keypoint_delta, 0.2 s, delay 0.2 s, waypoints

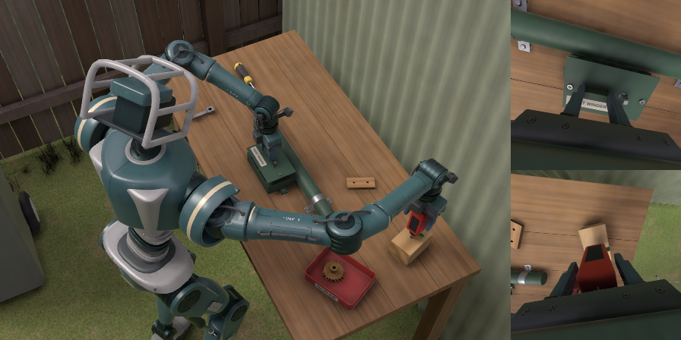R 415 1507 967, 0 100 -1, 69 0 -73, 66. L -5 1596 1288, 0 100 1, 43 1 -90, 40. Base. Camera 1678, -2 80 61, 100 3 0

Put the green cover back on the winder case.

R500499500 L500505500496501509504501492 B500500500
